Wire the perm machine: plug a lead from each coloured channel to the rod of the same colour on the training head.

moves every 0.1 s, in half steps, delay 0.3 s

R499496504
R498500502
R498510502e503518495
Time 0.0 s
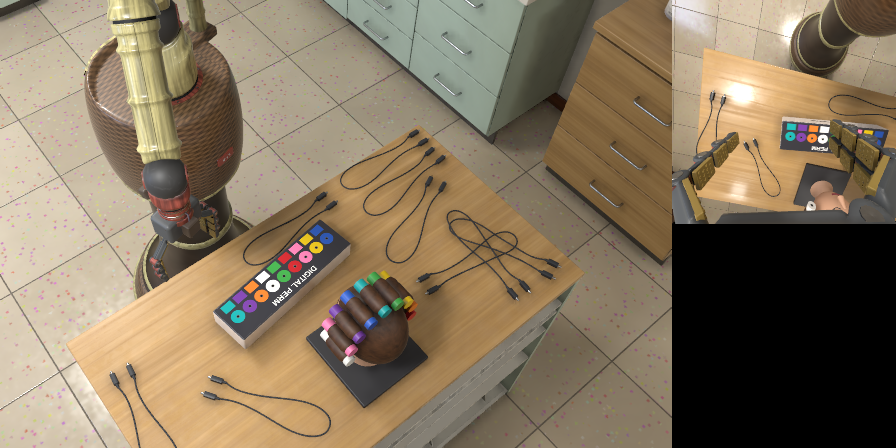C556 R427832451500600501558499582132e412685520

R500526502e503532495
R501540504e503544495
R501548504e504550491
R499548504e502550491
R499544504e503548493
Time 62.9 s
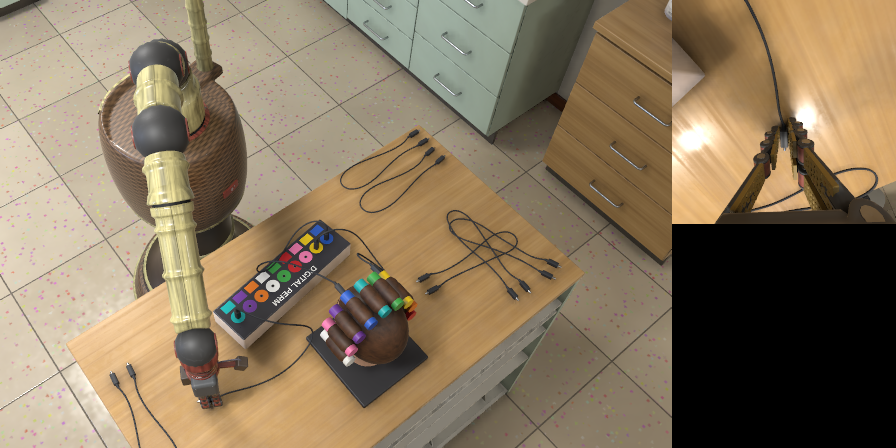C556 R438892394498600500520500402013e421763480

R500434510500494500500
R507396533498482500500
R512384563500468500500
R516378582500456500500
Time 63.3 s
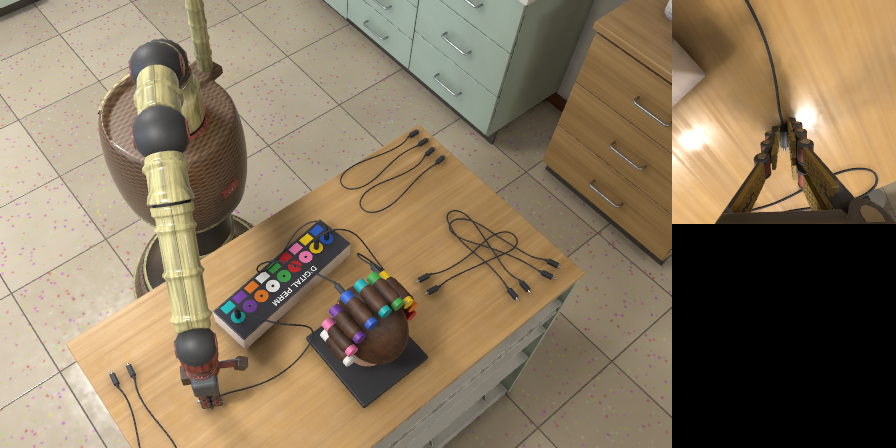C556 R438891394498600500521501402012e421762481

R519384594504450501500
R519390598504444501500
R519394598504440501500
R522396600503436504500
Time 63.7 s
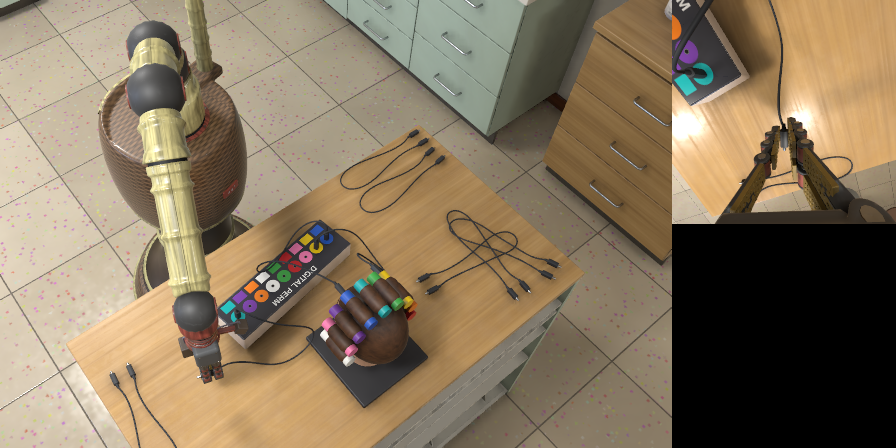C556 R440869404499600498539499408012e420743493

R524396601501434506500
R534398599500432508500
R545400595500432508500
R564408587500430512500
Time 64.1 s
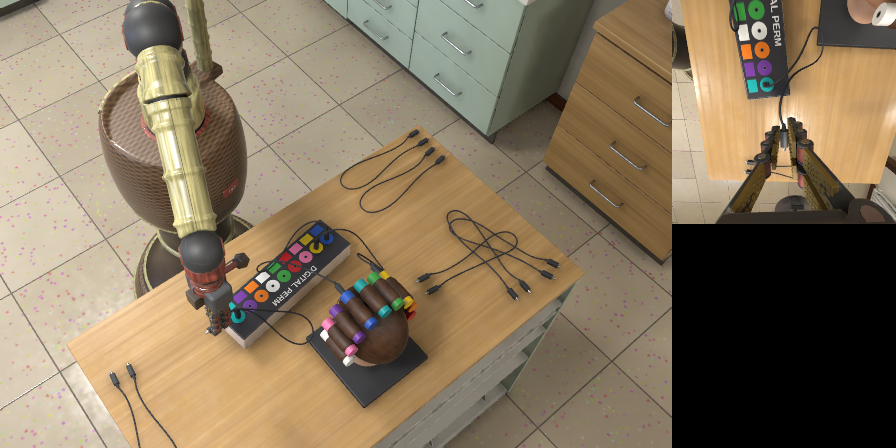C556 R444851421499600498569500427012e419725513

R583416577498430513500
R602432563499432515500
R620446548499434516500
R634466526499436516500
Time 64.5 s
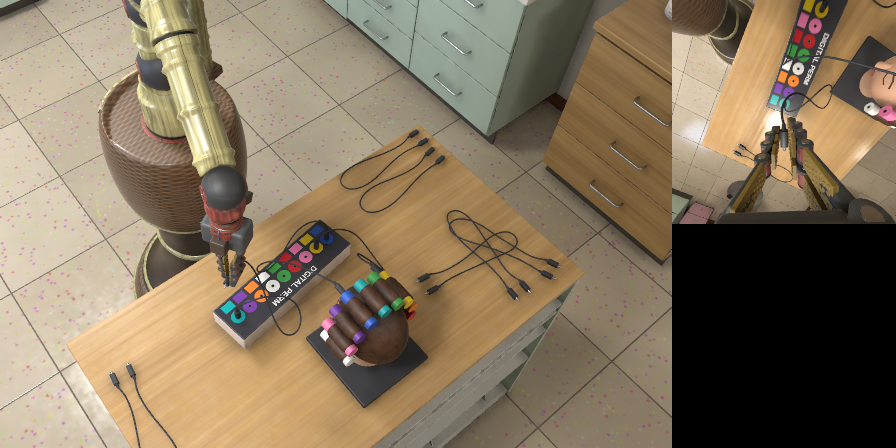C556 R451831440495600495594503466012e419713533

R641484511501440516500
R642498498501444516500
R641508492501448514500
R627530481498454513500
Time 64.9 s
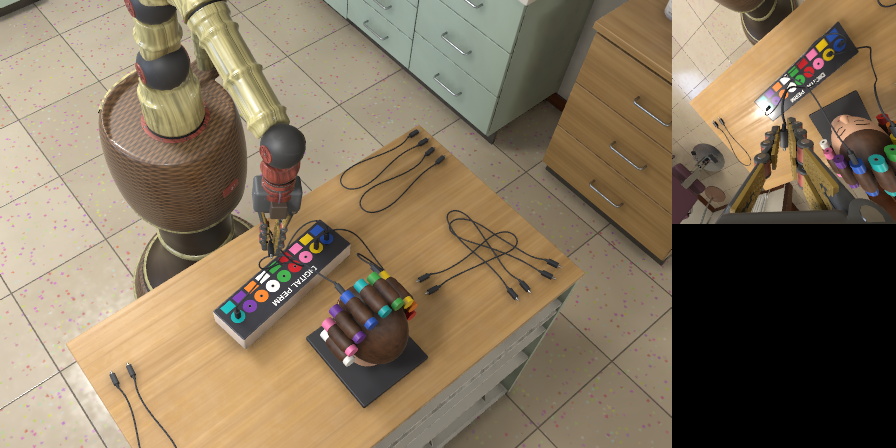C556 R476818452487598488597515518012e427712539

R607548473500462510500
R563558469499476506500
R525550471
R499528484
